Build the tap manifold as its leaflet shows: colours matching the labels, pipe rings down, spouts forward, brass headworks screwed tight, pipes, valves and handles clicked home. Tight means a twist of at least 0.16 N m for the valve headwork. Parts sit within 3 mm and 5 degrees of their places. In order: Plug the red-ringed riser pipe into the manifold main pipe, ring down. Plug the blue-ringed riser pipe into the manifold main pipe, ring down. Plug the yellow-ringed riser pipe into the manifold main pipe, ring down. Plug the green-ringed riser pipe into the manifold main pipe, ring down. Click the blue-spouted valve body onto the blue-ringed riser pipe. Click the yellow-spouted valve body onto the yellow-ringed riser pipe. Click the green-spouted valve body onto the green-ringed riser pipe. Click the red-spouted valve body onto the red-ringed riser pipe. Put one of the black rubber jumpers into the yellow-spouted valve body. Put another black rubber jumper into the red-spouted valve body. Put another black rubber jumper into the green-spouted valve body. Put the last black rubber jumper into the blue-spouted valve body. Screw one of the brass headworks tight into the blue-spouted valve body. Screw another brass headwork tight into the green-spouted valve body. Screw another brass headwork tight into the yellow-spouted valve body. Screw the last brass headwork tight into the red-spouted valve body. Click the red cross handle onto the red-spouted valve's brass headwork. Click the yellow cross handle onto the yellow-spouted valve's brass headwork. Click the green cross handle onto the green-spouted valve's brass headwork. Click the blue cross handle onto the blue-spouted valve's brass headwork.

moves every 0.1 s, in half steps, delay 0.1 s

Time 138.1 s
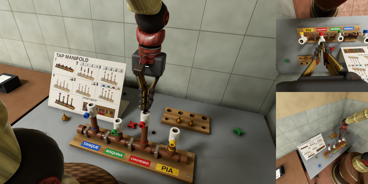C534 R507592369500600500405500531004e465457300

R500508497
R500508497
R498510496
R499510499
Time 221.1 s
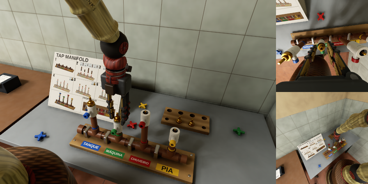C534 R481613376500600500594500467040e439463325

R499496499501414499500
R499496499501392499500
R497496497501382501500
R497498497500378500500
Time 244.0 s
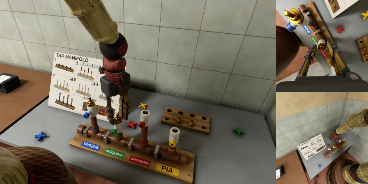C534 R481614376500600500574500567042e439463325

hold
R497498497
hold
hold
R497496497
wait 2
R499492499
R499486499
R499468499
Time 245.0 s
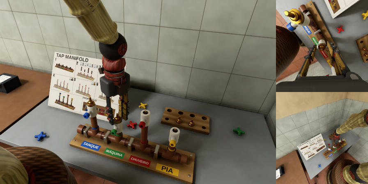C534 R480613376500600500574500567042e439463325

R497450497500500500506
R503426500500496500500
R510414504500492500500
R535428516499480501500
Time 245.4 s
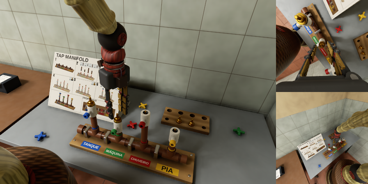C534 R481602377500600501572499569042e433458318

R559456530499470501500
R575494539499464501500
R581520542500462500500
R578536536500460500500
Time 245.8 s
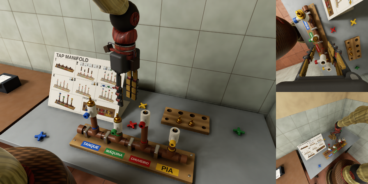C534 R493595383499600500556500583047e441461325

R575540534501460499500
R572542534501460499500
R571542535501460499500
R572544537500460497500
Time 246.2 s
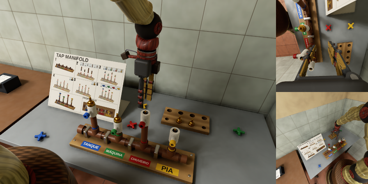C534 R509604391498600500531501595048e455469336

R575544536503460497500
R575544536503460497500
R574542535503462497500
R572542537501462499500
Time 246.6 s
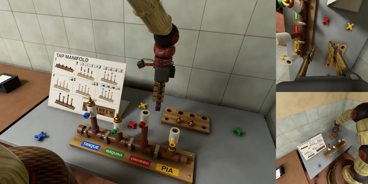C534 R525614399499600499503501600048e467480345

R572544537501460499500
R574546538503460497500
R572546537503464497500
R566544531503474497500
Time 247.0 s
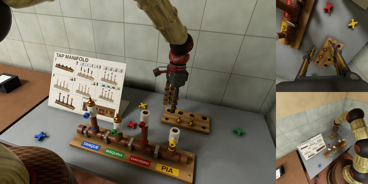C534 R540624407499600499475500597048e479493352

R556542527501484499500
R536538517
R517532508
R504520501
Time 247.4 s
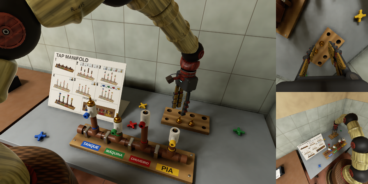C534 R551633412499600499465500594048e486503357

R499510499
hold
hold
hold
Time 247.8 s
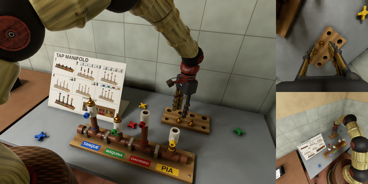C534 R551635412499600500466500594048e486504357

R499504499
R498512496501498499493
R498526496
R498534496
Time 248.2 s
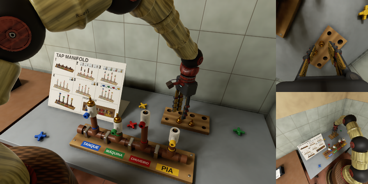C534 R551638412500600500465500594048e487506357

R498542496
R497540497
R497528497
R497514497
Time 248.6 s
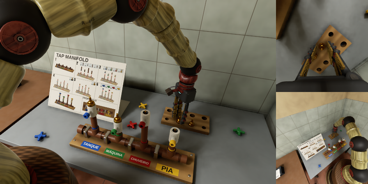C534 R551647412500600500465500594041e489511359

R497504497
hold
hold
R499496499500500500460
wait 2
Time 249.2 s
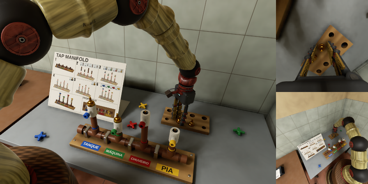C534 R551648412500600500465500594040e489511359

hold
hold
hold
hold
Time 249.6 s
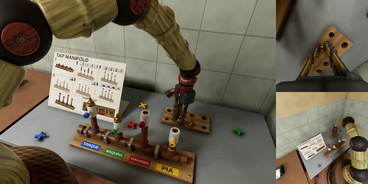C534 R551648412500600500465500594028e489511359

hold
hold
hold
hold
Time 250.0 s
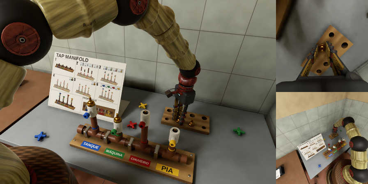C534 R551648412500600500465500594027e489512359

hold
R499490499
R499482499
R498464496500498500500
R495448490501492499500
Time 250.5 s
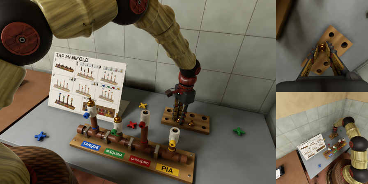C534 R551646412500600500465500594027e488510359

R489430476500474500500
R483420460500454500500
R479416443500442500500
R476420432499436501500
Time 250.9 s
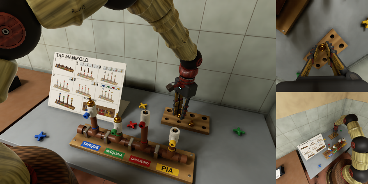C534 R549633407501600501444500583027e483496352

R473426426499432501500
R470432423499430501500
R470436421499432501500
R470436421499432501500
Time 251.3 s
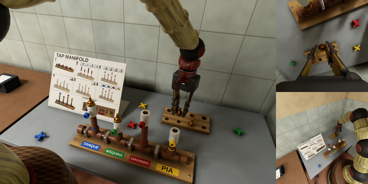C534 R543618392501600501412500548027e475482340

R468436419497432500500
R467438418497432500500
R468440419499436501500
R470446423497444503500
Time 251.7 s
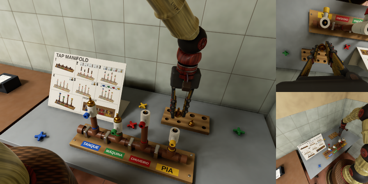C534 R537606375501600501400501502027e465471328

R476456432499462501500
R481468444499480501500
R486490465
R492508485
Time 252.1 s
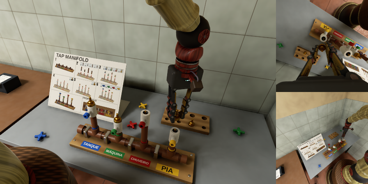C534 R533598363500600501402500478027e459466321

R497514494
R500508497
hold
hold
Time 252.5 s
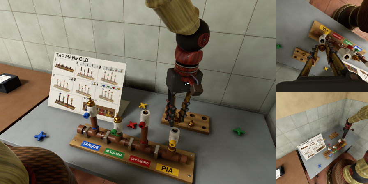C534 R533601362500600500402500478027e461467322

R497496497
hold
hold
hold
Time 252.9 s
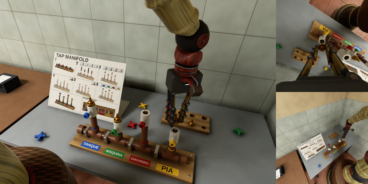C534 R532601362500600500402500478027e461467322

hold
hold
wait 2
R498498493
R500500489
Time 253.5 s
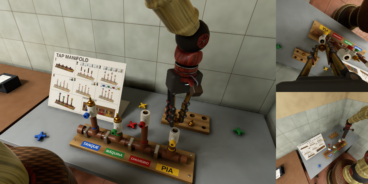C534 R532601362500600500402500478027e461467322

R499502486
R501502487
R500502489
R498502490
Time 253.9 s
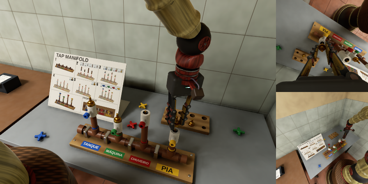C534 R533602360500600501402500479027e461467321

R498504490499500499500
R498506493
R498508496
R499508499
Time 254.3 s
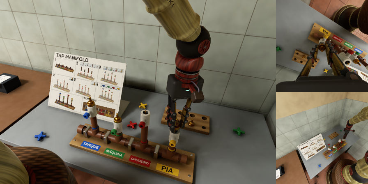C534 R533604359500600500402500479027e462468321

R499508499
R499508499
R497506497
R497502497
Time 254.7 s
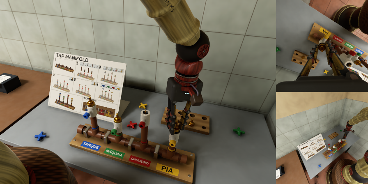C534 R533606359500600500402500478027e463469322

hold
hold
R499500499500526500500
R497500497500554500500
R497500497500582500500
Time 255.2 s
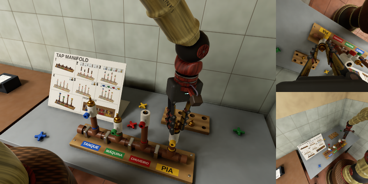C534 R533606359500600500400500490027e463469322

R497500497500602500500
R496500499500614500500
R496500499500616500500
R496500499500616500500
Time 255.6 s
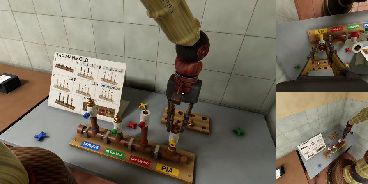C534 R533606358500600500419500558027e463469322

R497500500500618500500
R497500500500618500500
R497500500500616500500
R497500500500616500500
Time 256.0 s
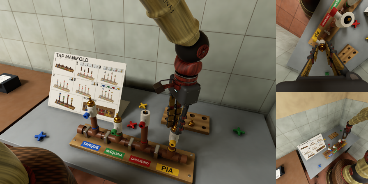C534 R532607359500600500487500599027e463469322

R497500500500616500500
R499500499500616500500
R500500500500616500500
R500500500499618499500
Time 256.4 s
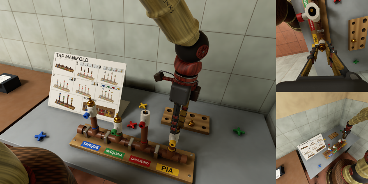C534 R532607359500600500564500577027e463469322

R500500500499616499500
R500500500500616500500
R500498500500616500500
R500498497500618500500
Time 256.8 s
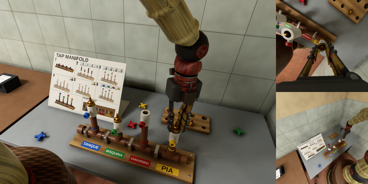C534 R533607359500600500600500505027e463469322

R500498497500614500500
R500496497500596500500
R499496499499572499514
R498496496500540500500
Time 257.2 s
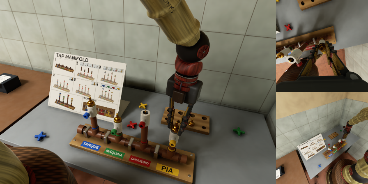C534 R533607359500600500578500437027e463469322

R498496496500516500500
hold
R497496497499496499500
R497496497500472500500
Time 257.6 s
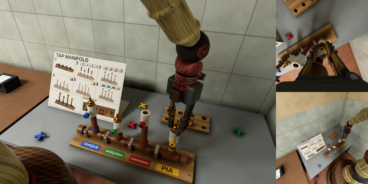C534 R533607359500600500570500428035e463469322

R497496497500444500500
R497498497500414500500
R497498497500392500500
R497496497501382501500
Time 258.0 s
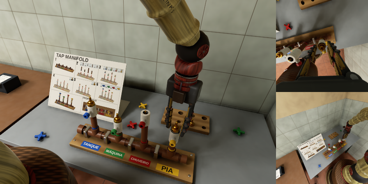C534 R533607359500600500594500467041e463469322

R499496499501378501500
R499496499503378500500
R499498499501378499500
R497496497500380500500
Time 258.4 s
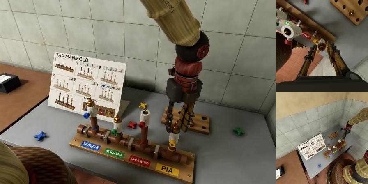C534 R533607359500600500586500551041e463469322

R497496497500378500500
R499496499500378500500
R500498497500378500500
R497498497500380500500
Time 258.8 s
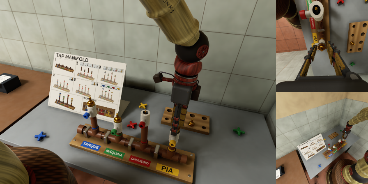C534 R533607359500600500517500599041e463469322

R497496497501380501500
R497496497500378500500
R500496497500378500500
R499498499500378500500
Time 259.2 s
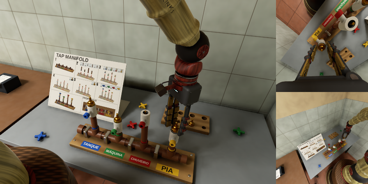C534 R533607359500600500436500576041e463469322

R499496499500378500500
R499496499500378500500
R497496497501380501500
R497496497501380501500
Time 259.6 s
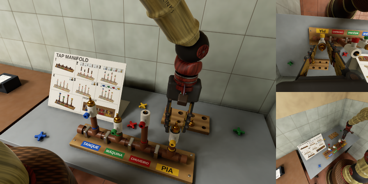C534 R533607359500600500400500500041e463469322

R499496499501378499500
R499496499501378499500
R497498497500378500500
R497498497500378500500
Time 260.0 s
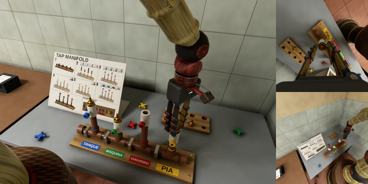C534 R533607359500600500435500424041e463469322

R499496499501382501500
R499496499501402501500
R500496497500426500460
R497498497501458499500
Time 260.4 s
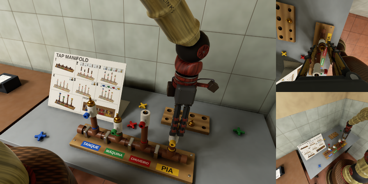C534 R533607359500600500506500400041e463469322

R497496497501484499500
hold
hold
hold
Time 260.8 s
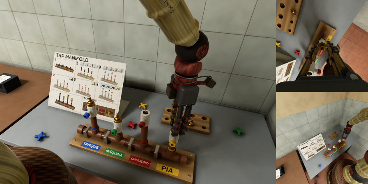C534 R533607359500600500519500402029e463469322

hold
hold
hold
hold
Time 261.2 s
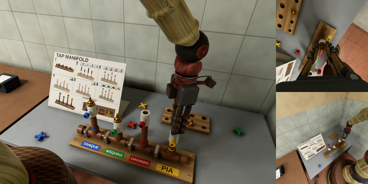C534 R533607359500600500519500402027e463469322

hold
hold
R499498499500526500500
R499498499500556500500
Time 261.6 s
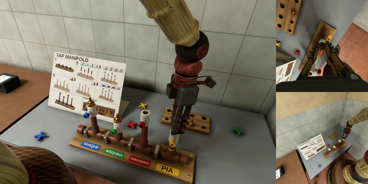C534 R533607359500600500517500402027e463469322

R499498499500588500500
R497498497500608500500
R497498497500620500500
R497498497500622500500
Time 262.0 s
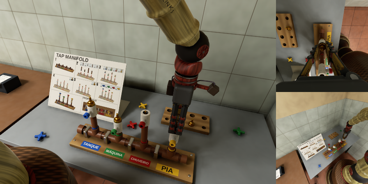C534 R533607359500600500454500411027e463469322

R497498497500622500500
R497498497500622500500
R497498497499622501500
R499498499499622501500
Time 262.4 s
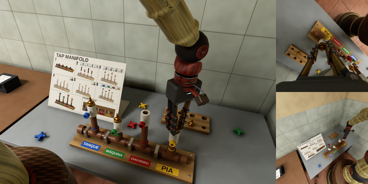C534 R533607359501600500402501479026e463469322

R497498497500622500500
R497498497500622500500
R497498497500622500500
R499498499500620500500
